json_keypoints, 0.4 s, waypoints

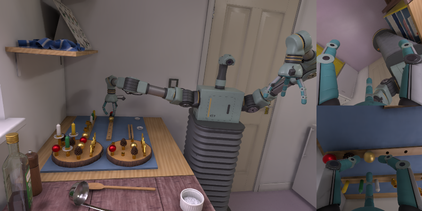R -93 -742 99, 0 0 -100, 92 -39 0, 50, tips 0 -33 146, 28 16 147, -28 17 146. L 421 165 417, 0 0 -100, 0 -100 0, 142, tips 0 82 147, 71 -41 147, -71 -41 147. Base. Camera 1285 -412 568, -96 1 -27, -1 100 8
{"right": {"points": [-93.1, -742.0, 218.9, -124.9, -727.9, 98.9, -60.8, -755.1, 98.9], "thumb": [0.0, -32.8, 146.4], "index": [28.4, 16.3, 146.8], "middle": [-28.3, 16.6, 146.2]}, "left": {"points": [420.9, 165.1, 537.4, 420.7, 84.1, 417.4, 420.6, 246.2, 417.5], "thumb": [0.0, 82.0, 146.6], "index": [71.1, -41.1, 146.5], "middle": [-71.1, -41.0, 146.5]}, "base": [0.0, 0.0, 0.000]}

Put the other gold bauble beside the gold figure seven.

{"right": {"points": [-91.9, -741.3, 174.5, -124.6, -727.5, 54.7, -60.7, -754.6, 54.2], "thumb": [0.0, -32.5, 146.4], "index": [28.9, 16.2, 147.0], "middle": [-28.8, 16.4, 146.4]}, "left": {"points": [421.1, 165.2, 537.4, 420.9, 84.1, 417.4, 420.8, 246.2, 417.4]}}
